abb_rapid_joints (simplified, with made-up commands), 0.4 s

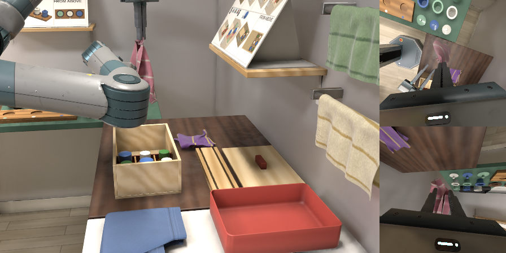R joints 80 16 -85 123 -140 56 53, 522 201 196, 37 76 -53, -90 44 0, 36. L joints 140 41 -128 97 125 -86 157, 572 292 351, 0 0 -100, 91 42 0, 2. Torso joints 629. Base. Camera 476 -1122 532, 18 92 -35, 98 -19 0
T_ROB_R: MoveAbsJ [80.4,16.0,-84.7,123.3,-139.7,56.5,53.2], v10, fine, tool0;
T_ROB_R: g_MoveTo 35.9;
T_ROB_L: MoveAbsJ [140.5,40.8,-127.8,97.4,125.4,-86.4,157.4], v10, fine, tool0;
T_ROB_L: g_MoveTo 2.3;
Set_torso [629.4];
Set_base [0.0,0.0,0.0];

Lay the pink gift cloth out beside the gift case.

T_ROB_R: MoveAbsJ [77.9,11.4,-85.0,118.6,-143.9,57.9,54.5], v100, fine, tool0;
T_ROB_R: g_MoveTo 31.9;
T_ROB_L: MoveAbsJ [140.5,40.8,-127.8,97.4,125.4,-86.3,157.5], v10, fine, tool0;
T_ROB_L: g_MoveTo 3.1;
